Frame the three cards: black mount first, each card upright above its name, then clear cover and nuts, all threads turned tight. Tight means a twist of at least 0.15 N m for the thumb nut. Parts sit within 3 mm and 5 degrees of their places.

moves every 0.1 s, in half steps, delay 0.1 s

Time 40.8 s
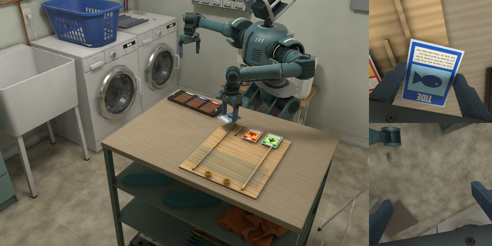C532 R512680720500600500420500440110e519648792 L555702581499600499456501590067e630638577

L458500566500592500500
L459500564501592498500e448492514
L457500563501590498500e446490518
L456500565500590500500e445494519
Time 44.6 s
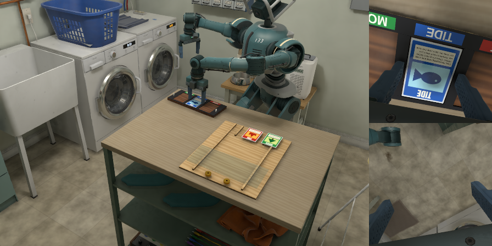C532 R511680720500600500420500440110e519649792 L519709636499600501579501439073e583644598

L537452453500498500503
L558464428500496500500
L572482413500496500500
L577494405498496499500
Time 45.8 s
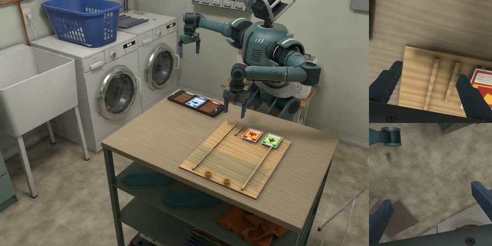C532 R511680720500600500420500440110e519649792 L565700581500600500583500445076e637645575

L570504412500496500500
L558510428
L546518444
L529522466
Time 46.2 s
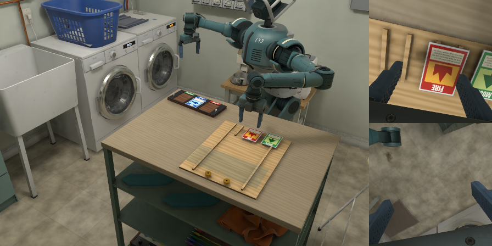C532 R512680720500600500420500440110e519649792 L579702564499600500584501446076e652650576

L514522485
L503514495498498499500
hold
hold
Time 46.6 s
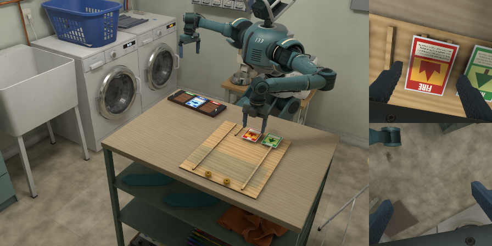C532 R512680720500600500420500440110e519649792 L582706560500600500585500447076e655651577

hold
L499514502
L501528503502502501500
L501530503
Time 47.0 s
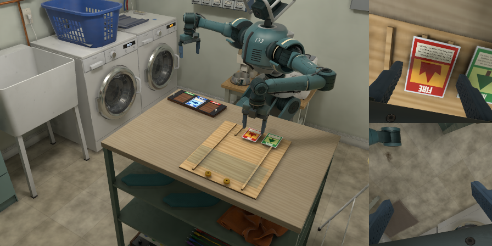C532 R512680720500600500420500440110e519649792 L582708560500600500585500447076e655652577

L500522500
L500514500
hold
hold
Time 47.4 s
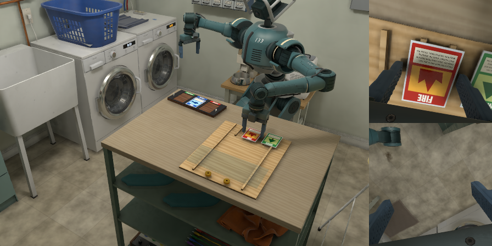C532 R512680720500600500420500440110e519649792 L582712561500600500584501446076e655652577

L500498500500500500488
Le497494501
hold
hold
hold
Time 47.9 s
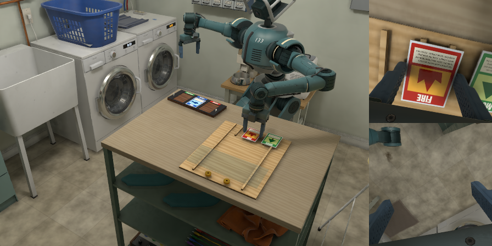C532 R512680720500600500420500440110e519649792 L582712561500600500584501446067e655652577

L500500500500500500496
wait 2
L499486502
L496472507
L481460526
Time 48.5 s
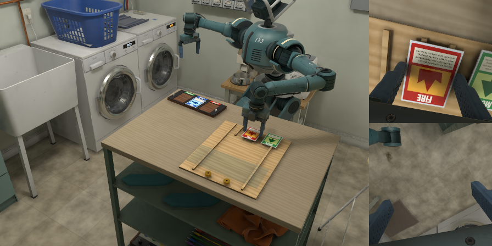C532 R512680720500600500420500440110e519649792 L582710561499600500584501446067e655652577

L464458548500502500500
L448470571500504500500
L438486586501504498500e442476494
L432496595501504498500e431470496
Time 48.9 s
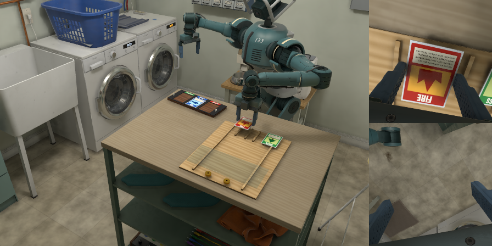C532 R512680720500600500420500440110e519649792 L573703573500600500583500445067e649649576

L431498596502504501500
L432500595502504501500
L431502596502504501500
L431502596500504500500
